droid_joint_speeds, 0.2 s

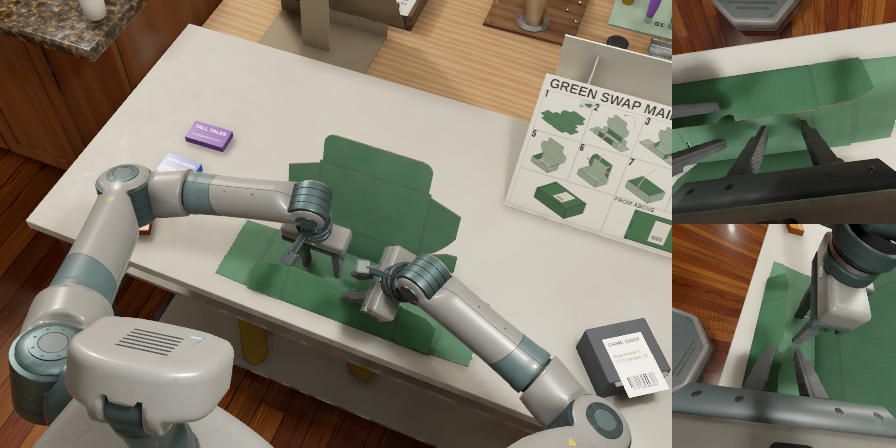R joints 66 29 -77 111 69 -60 156, 561 57 62, 14 60 -79, 95 14 27, 36. L joints 67 34 -77 108 64 -94 79, 594 151 16, 14 2 -99, -15 99 0, 60. Torso joints 671. Base. Camera -70 -306 1299, 49 31 -82, 52 -85 -1

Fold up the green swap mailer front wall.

[0.00, -0.15, -0.02, -0.43, 0.37, -0.09, -0.24, 0.72, 0.00, 0.00, 0.00, -0.02, 0.00, 0.01, -0.02, 0.53, -0.001, 0.000, 0.000, 0.00]
